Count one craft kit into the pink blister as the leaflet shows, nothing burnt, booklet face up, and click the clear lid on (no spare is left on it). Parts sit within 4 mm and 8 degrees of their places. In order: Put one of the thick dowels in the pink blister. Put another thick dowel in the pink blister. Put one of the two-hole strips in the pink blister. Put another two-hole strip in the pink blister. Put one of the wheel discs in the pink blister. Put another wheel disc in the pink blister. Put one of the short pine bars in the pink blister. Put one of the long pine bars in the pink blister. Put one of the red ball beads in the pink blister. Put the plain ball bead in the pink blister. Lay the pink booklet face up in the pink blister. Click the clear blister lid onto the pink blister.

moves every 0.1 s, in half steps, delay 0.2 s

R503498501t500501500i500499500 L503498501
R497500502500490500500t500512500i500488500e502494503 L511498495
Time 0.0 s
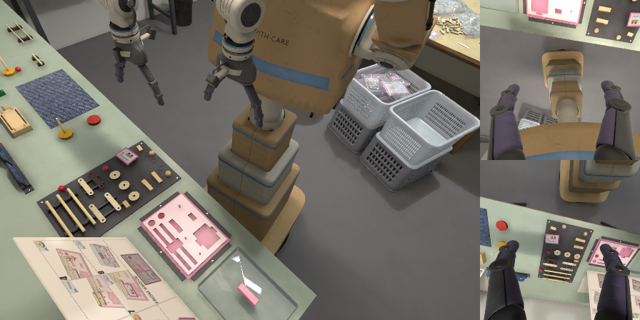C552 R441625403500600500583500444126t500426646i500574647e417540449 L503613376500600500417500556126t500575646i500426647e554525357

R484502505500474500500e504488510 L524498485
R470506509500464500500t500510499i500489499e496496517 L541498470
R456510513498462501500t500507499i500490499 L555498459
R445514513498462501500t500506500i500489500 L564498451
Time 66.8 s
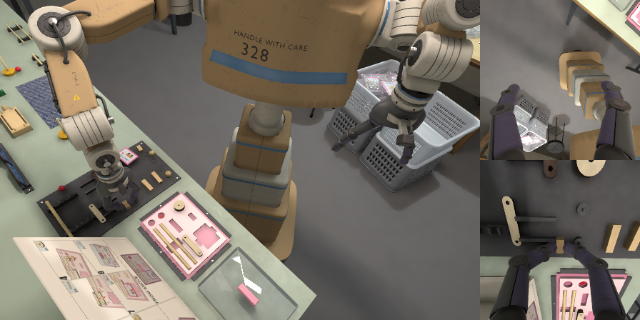C552 R431682348500600500572500569007t500488646i500512646e413582389 L578613346500600500402500519126t500575646i500426647e629526362

R506462501
R526452498
R552452494
R579468490500500500500
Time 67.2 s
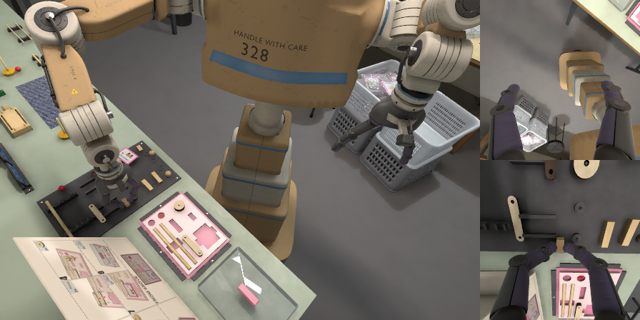C552 R434676347500600500572500569007t500488646i500512646e412579389 L578613346500600500402500519126t500575646i500426647e629526362

R599486485t500507497i500489496
R605496486t500508497
R609496486
R607496484i500488495
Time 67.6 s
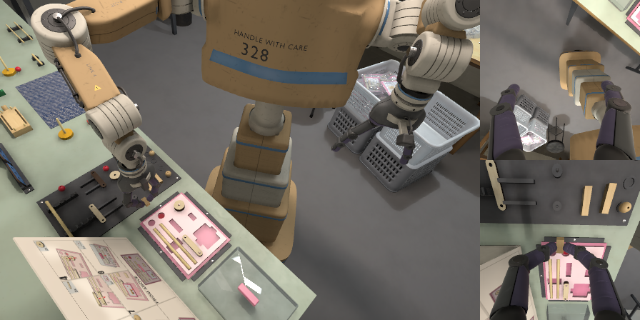C552 R453672344500600500572500569007t500488646i500512646e422579380 L578613346500600500402500519126t500575646i500426647e629526362

R605500484500498498500e582504453
R585514489
R558526493
R530526498
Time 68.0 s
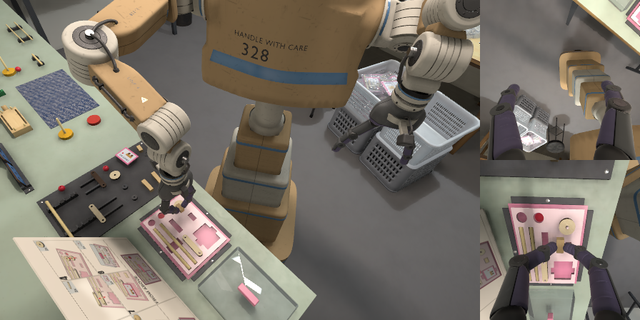C552 R473672341500600500572500570007t500488646i500512646e434579373 L579613346500600500402500519126t500575646i500426647e629526362

R508520501
R500512502
hold
hold
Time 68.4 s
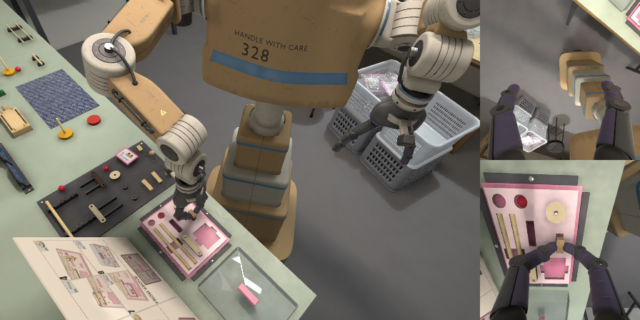C552 R479678340500600500572500570007t500488646i500512646e442584370 L579613346500600500402500519126t500575646i500426647e629526362

hold
R499500504
R497504505
R496506503
R498506502
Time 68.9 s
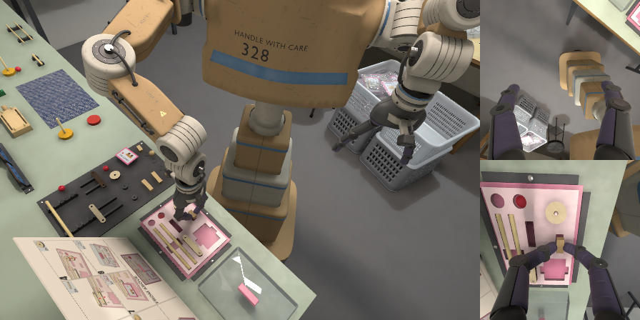C552 R478679340500600500572500570007t500488646i500512646e442584370 L579613346500600500402500519126t500575646i500426647e629526362

R500504502
hold
hold
hold
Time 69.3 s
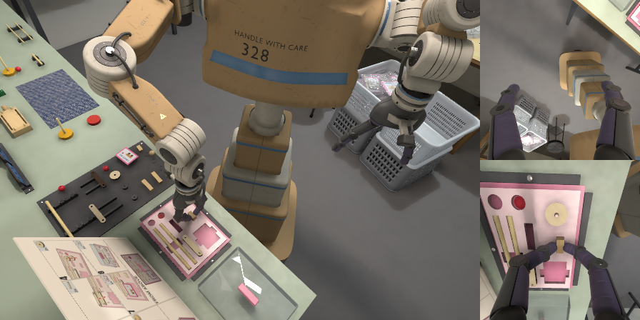C552 R478680340500600500572500570007t500488646i500512646e442585370 L579613346500600500402500519126t500575646i500426647e629526362

Rt500504499i500494498
Rt500499500i500499500
Rt500498500i500502500
Rt500497500i500503500
hold
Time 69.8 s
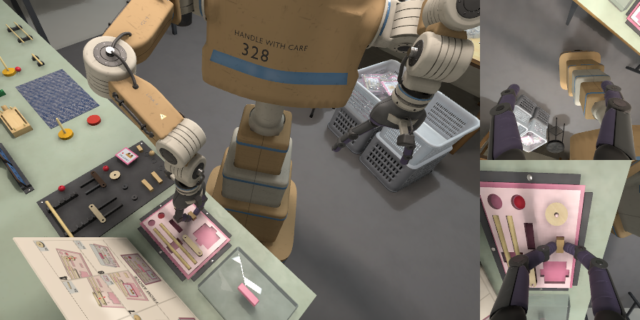C552 R478680340501600500572500570009t500487646i500512647e442585370 L579613346500600500402500519126t500575646i500426647e629526362

Ri500502500
Rt500499500
Ri500501500
Rt500499500
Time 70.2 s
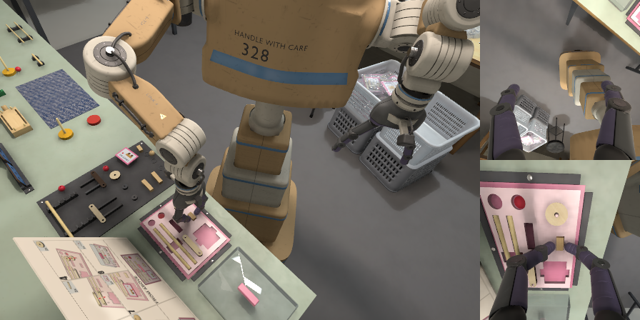C552 R478680340501600500572500570014t500484646i500515647e442585370 L579613346500600500402500519126t500575646i500426647e629526362

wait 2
R499484504t500499500i500501500
R497468507
R483460521500502502500
R467460537
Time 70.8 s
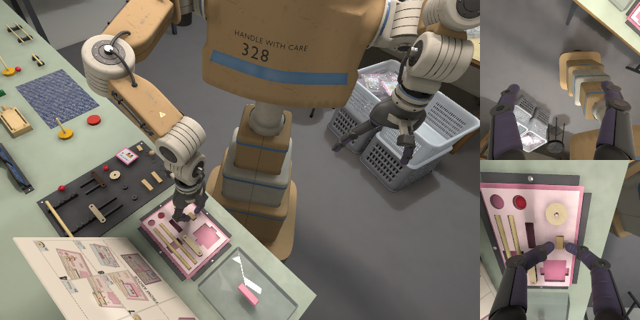C552 R478677340501600500572500570017t500483646i500516647e441583370 L579613345500600500402500519126t500575646i500426647e629526362

R451474554500502500500e441470525
R441490565e436474532
R436496572
R436498570502502500500
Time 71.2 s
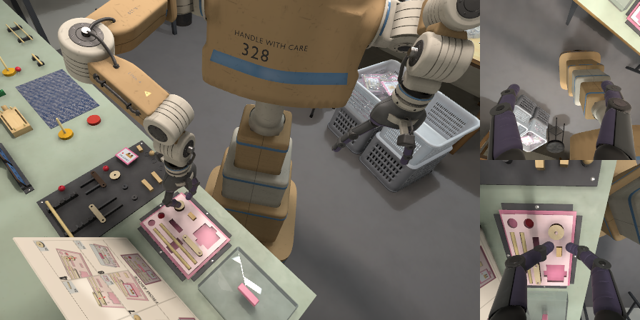C552 R469672351500600499572501569018t500482646i500517647e428577376 L579613346500600500402500519126t500575646i500426647e629526362

R434498571
R439498568
R445500563500502502500
R457502549
